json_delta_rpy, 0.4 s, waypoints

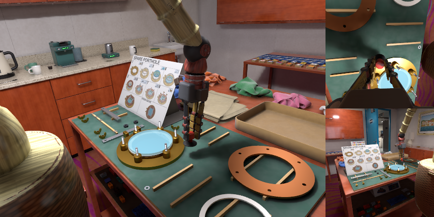R 561 -103 103, -13 0 -99, -99 1 13, 26. Base. Camera 109 -586 487, 53 75 -40, 79 -61 -8

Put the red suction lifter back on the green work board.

{"arm": {"position": {"x": 21.8, "y": -52.6, "z": -39.1}, "rotation": {"roll": -0.6, "pitch": -5.0, "yaw": 0.5}, "grip": 0.00}}
